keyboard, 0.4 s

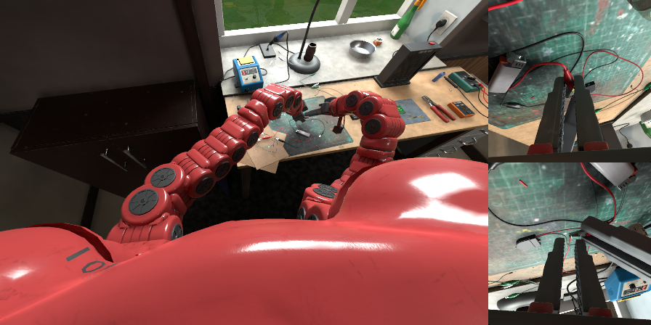R 293 557 525, -32 79 53, -95 -28 -16, 12. L 263 570 513, 52 79 34, -27 -23 94, 10. Camera 592, 0 89 45, 100 0 0

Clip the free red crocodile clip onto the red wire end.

R> x12 L> s1 x10
